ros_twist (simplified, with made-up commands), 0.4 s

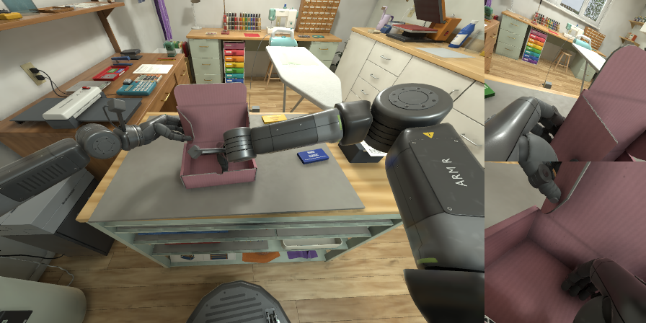R 533 -13 27, 1 10 -100, 100 9 2, 59, tips 15 10 124, 21 84 126, 4 83 125, -13 85 121, -27 86 109. L 597 87 136, 1 -88 -48, -100 1 -4, 31, tips 14 -25 124, 21 -71 125, 4 -72 125, -13 -71 121, -27 -73 109. Base. Head -9 39. Camera 154 -13 467, 66 -12 -74, -16 -99 3

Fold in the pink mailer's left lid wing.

right_twist: {linear: {x: 0.000, y: -0.001, z: 0.000}, angular: {x: 0.00, y: 0.00, z: 0.00}}
right_gripper: {position: 0.064}
right_thumb: {thumb_x: 0.000, thumb_y: 0.000, thumb_z: 0.000}
right_index: {index_x: 0.000, index_y: 0.000, index_z: 0.000}
right_middle: {middle_x: 0.002, middle_y: 0.003, middle_z: 0.000}
right_ring: {ring_x: 0.000, ring_y: 0.000, ring_z: 0.000}
right_little: {little_x: 0.000, little_y: 0.000, little_z: 0.000}
left_twist: {linear: {x: 0.009, y: -0.007, z: -0.001}, angular: {x: 0.00, y: 0.00, z: 0.00}}
left_gripper: {position: 0.000}
left_thumb: {thumb_x: 0.001, thumb_y: -0.031, thumb_z: -0.010}
left_index: {index_x: -0.002, index_y: 0.032, index_z: -0.008}
left_middle: {middle_x: 0.000, middle_y: 0.021, middle_z: -0.004}
left_ring: {ring_x: 0.000, ring_y: 0.007, ring_z: -0.002}
left_little: {little_x: -0.002, little_y: 0.010, little_z: 0.000}
cmd_vel: {linear: {x: 0.000, y: 0.000}, angular: {z: 0.000}}
head: {pan: 0.00, tilt: 0.00}
